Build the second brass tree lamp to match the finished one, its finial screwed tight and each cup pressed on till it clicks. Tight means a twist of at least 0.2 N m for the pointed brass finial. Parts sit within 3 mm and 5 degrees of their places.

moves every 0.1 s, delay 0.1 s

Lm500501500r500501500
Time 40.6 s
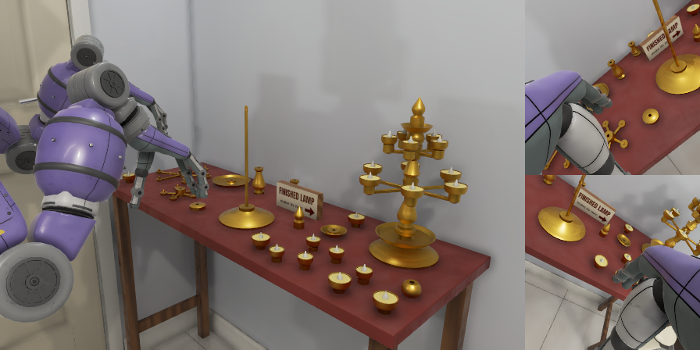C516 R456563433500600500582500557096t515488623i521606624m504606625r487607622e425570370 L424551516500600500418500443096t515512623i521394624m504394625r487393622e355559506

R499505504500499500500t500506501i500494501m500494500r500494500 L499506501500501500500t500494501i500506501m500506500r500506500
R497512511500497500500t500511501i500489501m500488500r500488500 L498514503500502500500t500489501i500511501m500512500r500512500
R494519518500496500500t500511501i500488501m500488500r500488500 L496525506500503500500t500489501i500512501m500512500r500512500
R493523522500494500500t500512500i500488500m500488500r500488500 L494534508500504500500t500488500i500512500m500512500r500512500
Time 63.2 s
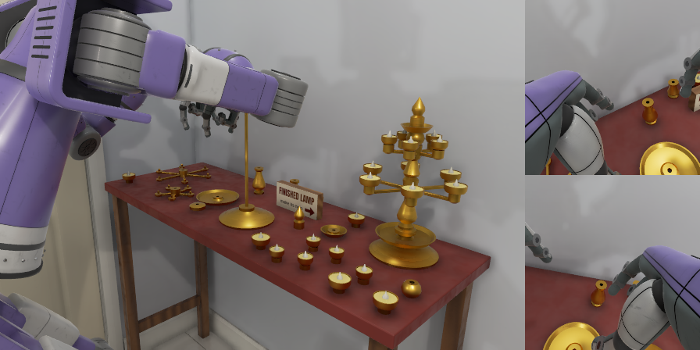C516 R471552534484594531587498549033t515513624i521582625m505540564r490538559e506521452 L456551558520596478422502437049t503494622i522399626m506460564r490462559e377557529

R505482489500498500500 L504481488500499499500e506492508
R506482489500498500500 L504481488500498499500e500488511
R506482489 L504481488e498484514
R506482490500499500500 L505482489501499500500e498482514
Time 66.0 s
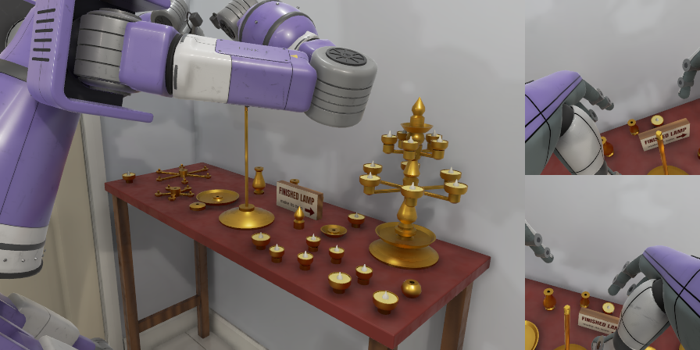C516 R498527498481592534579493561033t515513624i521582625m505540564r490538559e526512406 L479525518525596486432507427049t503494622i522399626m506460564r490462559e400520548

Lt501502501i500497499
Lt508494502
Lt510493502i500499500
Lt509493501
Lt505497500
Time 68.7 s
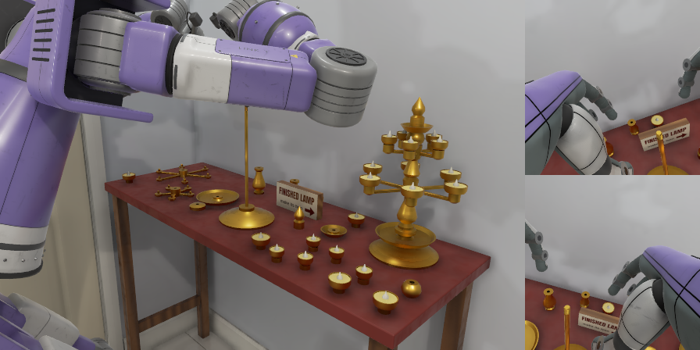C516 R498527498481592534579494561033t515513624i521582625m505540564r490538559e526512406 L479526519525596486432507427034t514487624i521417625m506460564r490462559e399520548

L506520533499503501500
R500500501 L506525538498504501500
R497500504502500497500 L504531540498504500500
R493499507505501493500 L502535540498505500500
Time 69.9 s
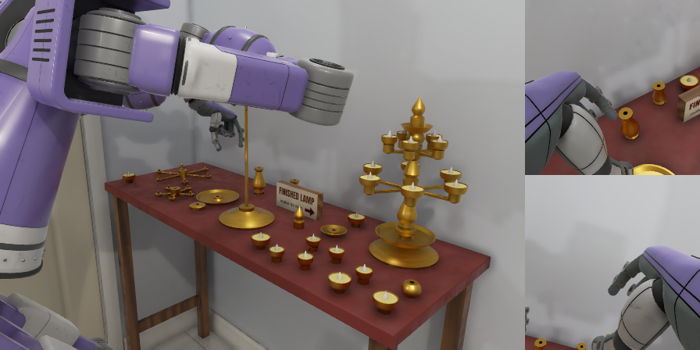C516 R488525512517581556572451550033t515513624i521582625m505540564r490538559e521516428 L474569556518595475419500441034t514487624i521417625m506460564r490462559e371532545

R482521520509505486500e481513534 L473540508498504501500
R483538519507505488500e478522529 L475534506499504500500
R486550516503505493500e478528522 L479527504499503500500
R490552512500505499500e479536511 L486518502
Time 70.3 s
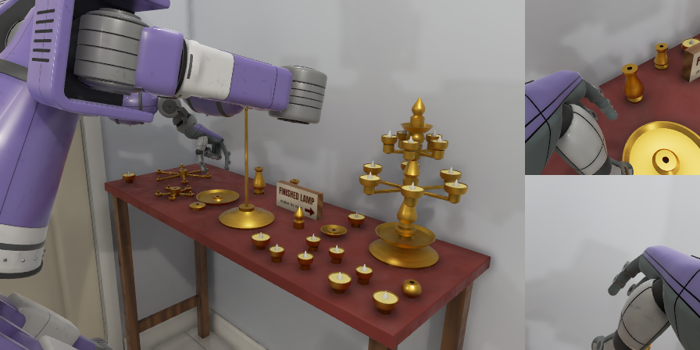C516 R481532520537567564562431538033t515513624i521583625m505540564r490538559e513520442 L463587560515595472415498447034t514487624i521417625m506460564r490462559e363534542

R493550510497504504500e479547499 L493509500500501501500
R495549508495504508500e479547493
R497546507493504512500e483534493 L500500500500500500500
R497543506492504515500e487522495
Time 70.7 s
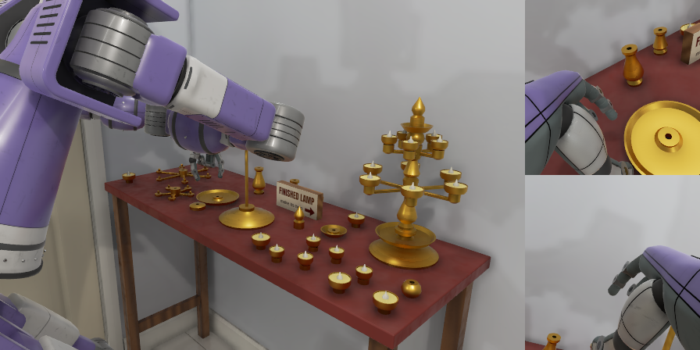C516 R477554525538571559567435535033t515513624i521583625m505540564r490538559e504538444 L459591560514595471414497448034t514487624i521417625m506460564r490462559e360534542

R498538505491503517500e490516496
R500531505491503517500e494512495
R501527504492503517500e495509495
R500526503492502517500e496508495
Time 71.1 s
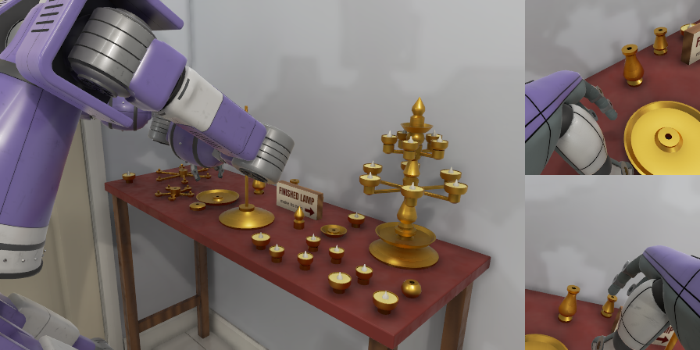C516 R476572527522585547582457538033t515513624i521583625m505540564r490538559e499546442 L459591560514595471415497448034t514487624i521417625m506460564r490462559e360534542

R500527503492502517500e499505496 L500500500
R501526504492502517500e500502498
R501524504493502516500e499502498
R500522503494502514500
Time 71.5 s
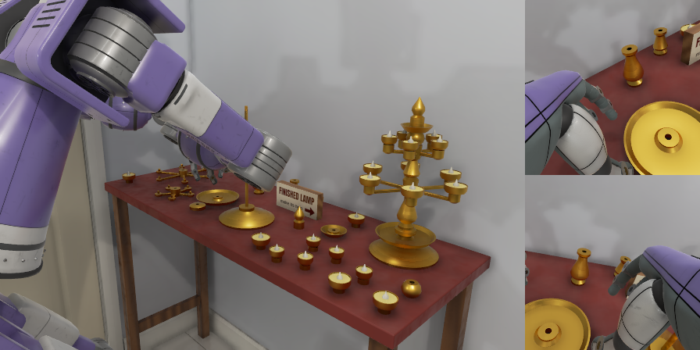C516 R475584528501593536591484539033t515513624i521583625m505540564r490538559e498548441 L459591560514595471415497448034t514487624i521417625m506460564r490462559e360534542

R500516502495501510500
R500510501497501507500
R500505500
R501501500500500501500
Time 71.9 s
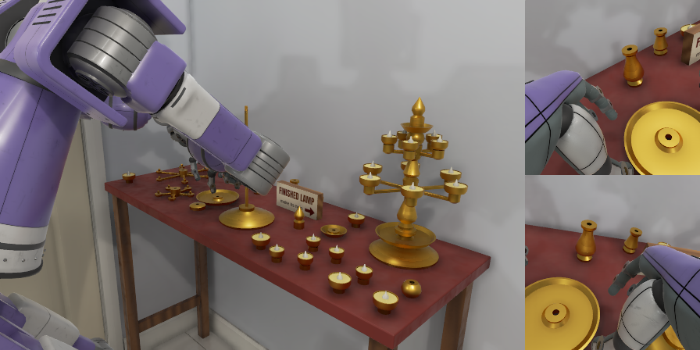C516 R475591529486595529593503537033t515513624i521583625m505540564r490538559e496550440 L459591560514595471415497448034t514487624i521417625m506460564r490462559e360534542

R501500500
hold
R500501500 L500502500
R500509500 L500509500
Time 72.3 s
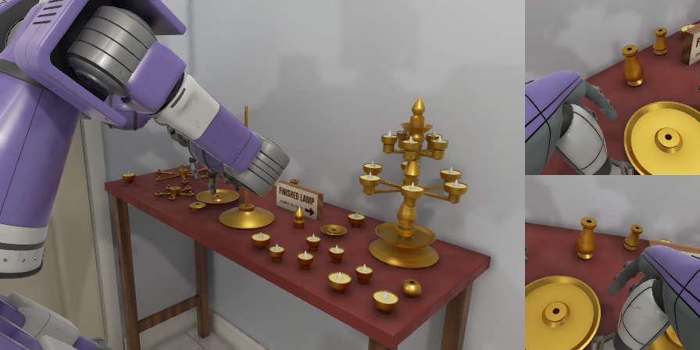C516 R475591529485595529593503537033t515513624i521583625m505540564r490538559e497550440 L459591560514595471415497448034t514487624i521417625m506460564r490462559e360534542

R500516500 L499516500
R500518500 L499518500
R499517500 L500517500
R499516501e498502501 L500516500
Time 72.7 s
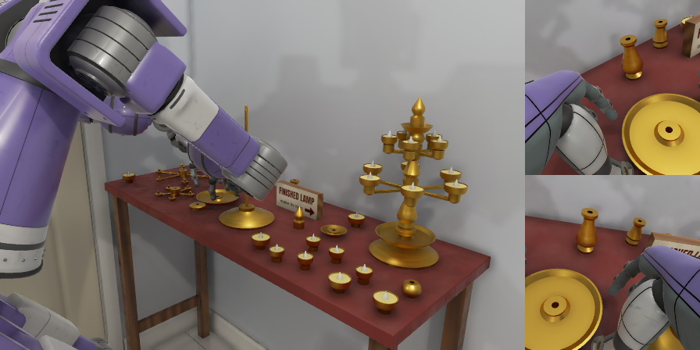C516 R475597529485595529593503537033t515513624i521583625m505540564r490538559e495552439 L459597560514595471414497448034t514487624i521417625m506460564r490462559e361536541

R499513502e498501502 L500513499
R499507503 L502508497
R497502505 L504503495
R497500507 L504501493
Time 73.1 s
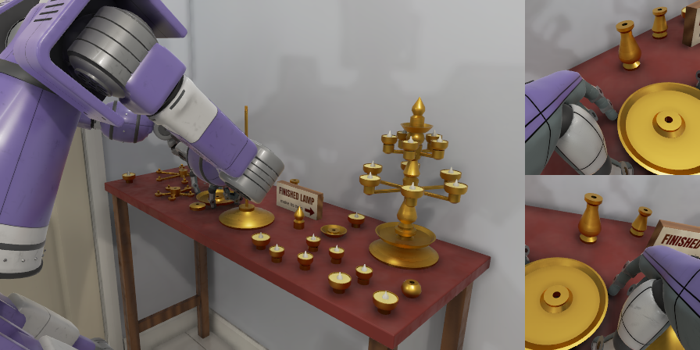C516 R474602530485595529593503537033t515513624i521583625m505540564r490538559e494553439 L459602560514595471414497448034t514487624i521417625m506460564r490462559e362538540

R497500506 L503500493t501499500
R498500504 Lt502499501
R498499502t503501501i501500501 L501499497t502498501i501502500
R499496502t505502501i503500501 L501496498t503498501i501503500
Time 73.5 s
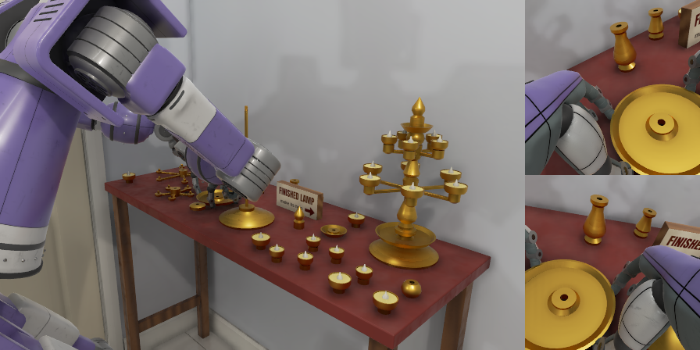C516 R474602532485595529593503537034t513513624i520583625m505540564r490538559e492553441 L460602558514595472415497448034t514487624i520416625m506460564r490462559e362539539

R499492502t507502501i504499501 L501493498i502504500
R499487502t509504501i504498501 L502487498t504499500i503506500
R499484502t510504500i503496500 L502485497t505499499i503507500
R499488502t510505499i501495499 L502489497t505499498i503507500
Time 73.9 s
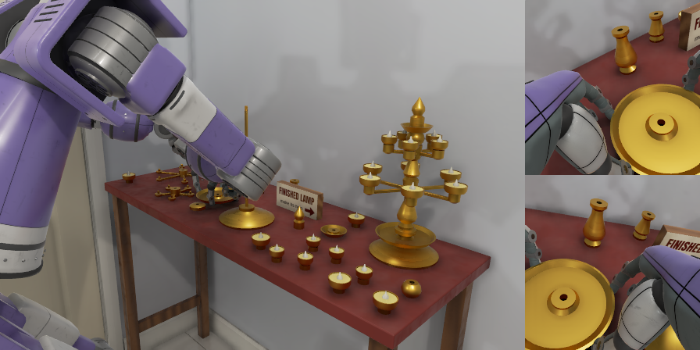C516 R473600532485595529593503537035t515512625i522584626m505540564r490538559e493552441 L460600558514595472415497448034t514487625i521416625m506460564r490462559e362538540

Rt509506499i499496499 Li502507500
Rt507508498i497497499 Lt505498498i502507500
L501500496
R499496503500500500500 L501498496
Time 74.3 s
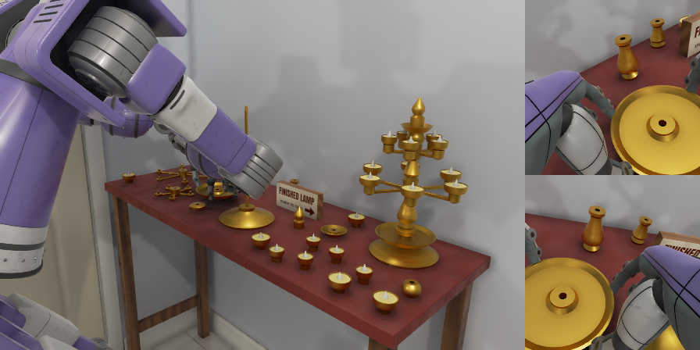C516 R474597531485595529593503537034t517512624i521583625m505540564r490538559e494552442 L460597558514595472415497448033t516487623i522418625m506460564r490462559e361537540

R501489504t498501501i501500501 L502492497
R503482504501499500500i502500501 L504484498499500500500
R503478504t498501502i504500501e507489505 L505479498
R503477505500499500500t501503501i505498500 L505477499500499500500
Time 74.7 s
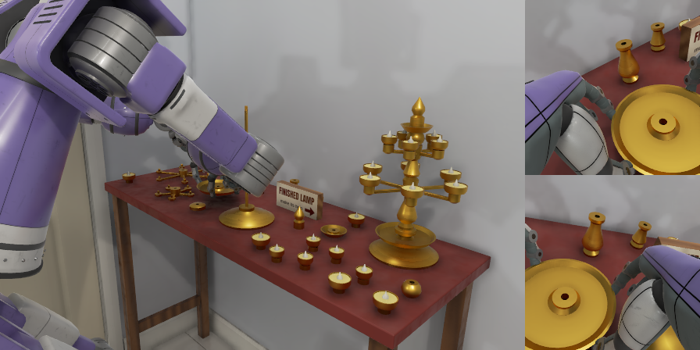C516 R474594532485595528592503538035t513512624i520584626m505540564r490538559e494551442 L461594558514595471415497447033t518487622i522419626m506460564r490462559e361536541

R503476505t505504501i505496500 L505477500
R503476505501498500500t508505500i504495499 L505479499499500499500
R503476504501498500500 L506477499499500499500
R503476504 L506477498
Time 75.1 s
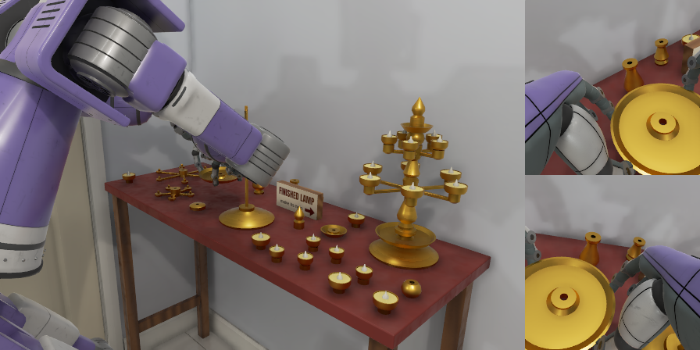C516 R476585533485595528592503539035t513513625i523584626m505540564r490538559e497546444 L462585559515595472416497446032t518487622i522421625m506460564r490462559e362533542

R503476504500498501500t504505500i495498500 L506477498500499500500
R503476504i494496501e507487505 L506478498
R504476504501498500500i494495501 L506477498
R505477504501498500500t506504500i496493500 L506478498499500499500e504491505
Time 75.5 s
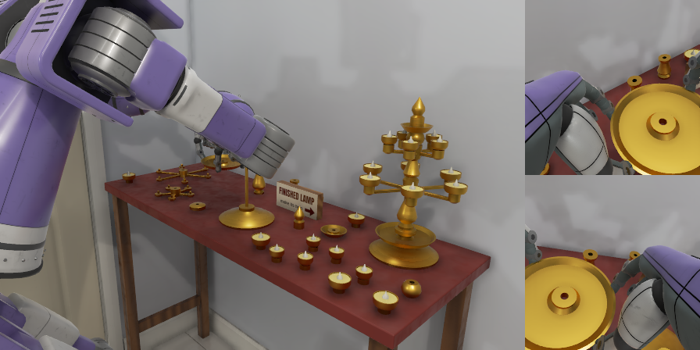C516 R478576534484595527591504541034t513513625i520584625m505540564r490538559e500542445 L464576560515595472417497444031t517487622i523421626m506460564r490462559e363531544

R505477503500498500500t508504500i500494500 L506478498499499499500t496500503i498495500
R505477503t510504500i504496499 L505478498t494500504i496492499
R505476503500499500500 L505477499500499500500t493496504i495490499
R505477502 L505477499t495498502i497494499
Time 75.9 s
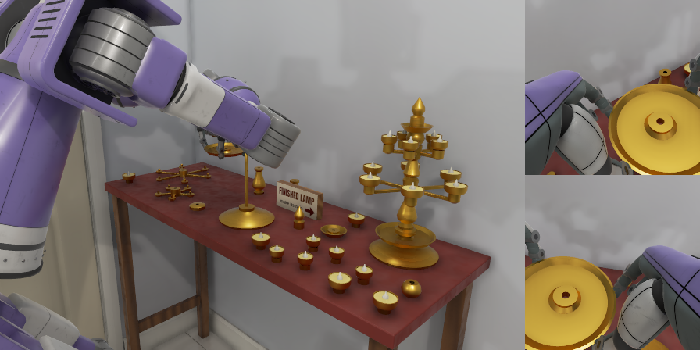C516 R481567535484595527590503543033t516512625i518580626m505540564r490538559e502538447 L466567560516595472418497443035t514487625i520415625m506460564r490462559e365528545

R506476502501499500500t497505499i503505500 L506477499500499500500t500498501i501501500
R506477501t493505499i504508500 L506477499t506500499i505508501
R506477501500499500500t491504499i504510500e506485503 L506477499500499499500
R506477501500498500500t494503500 L505477499
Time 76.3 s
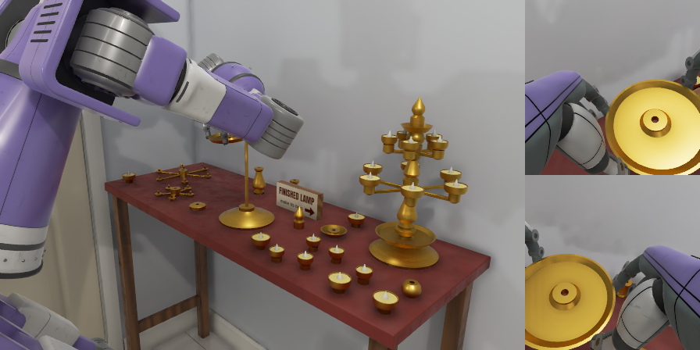C516 R483557536484595527590503544032t515516625i522585625m505540564r490538559e503534448 L468558560516595472419496441035t511485627i518411625m506460564r490462559e368526547

R507479500t501500501i499499501 L504479500500499500500
R507479500500499500500t505500501i497494501 L505479500
R506478500500499500500t506499500i497493500e507482502 L506479499500499500500
R506479500500498500500t504500500e510476500 L506480499
